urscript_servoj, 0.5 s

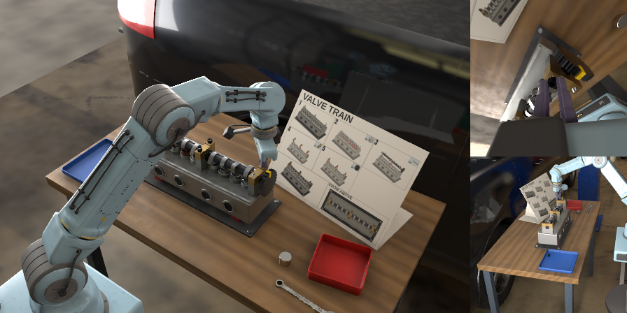R joints 25 39 16 78 -33 75 17, 627 -161 197, 0 0 -100, -72 -69 0, 12. Torso joints 493. Base. Camera -224 -666 1030, 63 44 -64, 57 -82 0
servoj([0.4392, 0.6842, 0.2796, 1.3631, -0.5689, 1.3166, 0.3031])
rq_move(213)
set_torso([0.493])
set_base([0.000, 0.000, 0.0000])

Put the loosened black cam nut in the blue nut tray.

servoj([0.5661, 0.7040, 0.4996, 1.3873, -0.7331, 1.3406, -0.6825])
rq_move(255)
set_base([0.000, 0.000, -0.0003])
